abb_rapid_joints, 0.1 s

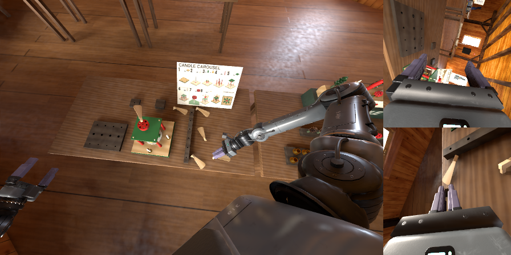R joints 44 76 -114 113 -1 15 -120, 224 -222 92, 13 77 -62, 75 -49 -45, 11. L joints 16 65 -20 77 -33 31 -42, 601 457 310, 73 -61 -31, 24 -20 95, 94. Torso joints 527. Base. Head -35 69. Camera 206 -32 874, 30 -21 -93, -57 -82 0
T_ROB_R: MoveAbsJ [44.2,75.7,-114.4,112.9,-1.1,15.1,-119.9], vmax, fine, tool0;
T_ROB_R: g_MoveTo 11.1;
T_ROB_L: MoveAbsJ [16.2,64.9,-19.9,76.7,-32.6,31.1,-42.4], vmax, fine, tool0;
T_ROB_L: g_MoveTo 93.6;
Set_torso [526.7];
Set_base [0.0,0.0,0.0];
Set_head [-35.0,68.7];

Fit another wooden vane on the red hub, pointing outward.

T_ROB_R: MoveAbsJ [50.9,73.3,-111.0,115.1,-11.4,11.4,-119.0], vmax, fine, tool0;
T_ROB_R: g_MoveTo 0.4;
